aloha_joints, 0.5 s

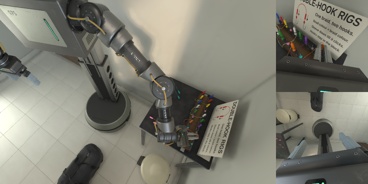R joints 114 4 -92 136 -72 17 -135, 313 -47 1188, 0 0 -100, 0 -100 0, 110. L joints 30 57 -69 49 -51 -71 5, 289 819 874, -27 90 -35, 96 29 0, 8. Torso joints 890. Base. Camera 524 557 1689, -47 -15 -87, -25 97 -3
[0.529, 1.001, -1.210, 0.847, -0.898, -1.234, 0.087, 0.07, 1.997, 0.070, -1.601, 2.378, -1.256, 0.290, -2.364, 1.00, 0.890, 0.000, 0.000, 0.000]

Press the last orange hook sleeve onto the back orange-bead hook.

[0.530, 0.978, -1.235, 0.803, -0.848, -1.211, 0.057, 0.04, 1.997, 0.070, -1.600, 2.378, -1.256, 0.290, -2.363, 1.00, 0.890, 0.000, 0.000, 0.000]
